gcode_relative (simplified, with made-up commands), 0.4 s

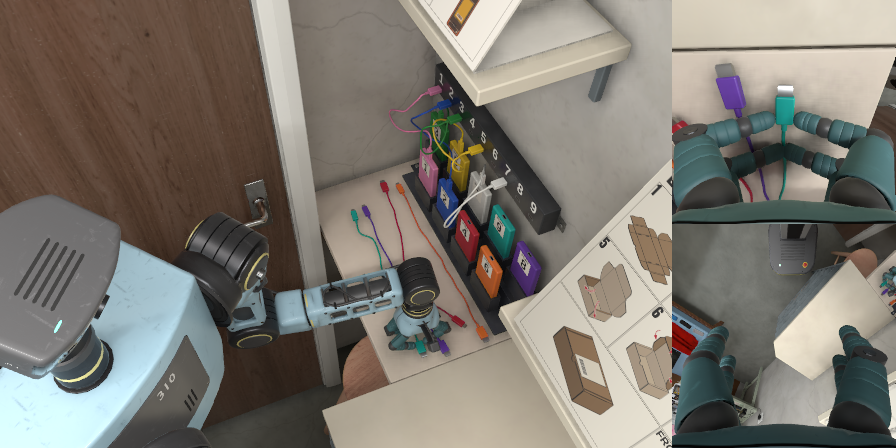R 330 -84 565, 0 0 -100, 0 100 0, 112, tips 19 -66 131, 19 66 131, -19 66 131, -19 -66 131. L 268 468 -8, 2 -1 -100, -67 -74 -1, 15, tips 19 16 109, 19 -16 109, -19 -6 109, -19 6 109. Base. Camera 502 -124 1240, -34 50 -80, 87 49 -6

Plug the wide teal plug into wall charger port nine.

T1 G91 G1 X-0.1 Y-0.4 Z0.0
T2 G91 G1 X0.0 Y0.0 Z0.0 A0.0 B0.0 C0.0 S0.0
T2 M100 (thumb) 0.0 -7.8 -4.9
T2 M100 (index) 0.0 12.2 -7.4
T2 M100 (middle) 0.0 7.5 -8.4
T2 M100 (ring) 0.0 -8.0 -8.2
